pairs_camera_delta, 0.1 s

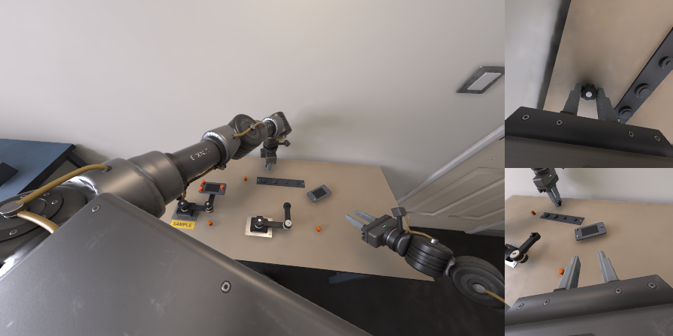R 370 174 614, -34 -23 91, 91 -33 25, 34. L 84 -14 883, 0 62 78, 8 78 -62, 28. Head 25 52. Camera 701, 0 -62 -78

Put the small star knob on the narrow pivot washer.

R: position x=+0 y=+0 z=+0 | L: position x=+0 y=-1 z=-4 rotation rx=+0.0 ry=-0.2 rz=-0.2 grip=-6
